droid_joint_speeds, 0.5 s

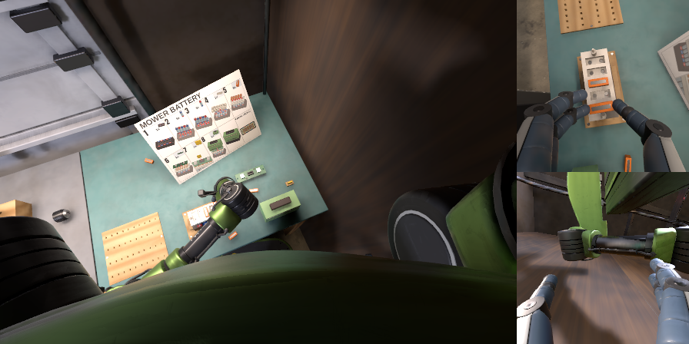R joints 0 -60 99 2 109 0, -1 -227 1275, -13 -2 99, -99 3 -13, 126, tips 0 -75 146, 12 74 147, -12 74 147. L joints -50 -19 116 -42 -89 -142, 300 120 987, -8 43 -90, 100 3 -8, 33, tips 0 22 148, 12 -30 147, -12 -25 147. Torso joints 814. Base. Head -7 68. Camera 86 -7 1794, 37 -4 -93, -12 -99 0

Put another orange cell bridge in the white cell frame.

[0.00, 0.00, 0.00, 0.00, 0.00, 0.00, 0.00, 0.000, 0.000, 0.000, 0.000, 0.000, 0.000, 0.000, 0.000, 0.000, 0.01, 0.02, -0.08, 0.03, 0.05, -0.01, 0.86, 0.000, 0.000, 0.000, 0.000, 0.000, 0.000, 0.000, 0.000, 0.000, 0.000, 0.000, 0.000, 0.000, 0.00, 0.00]
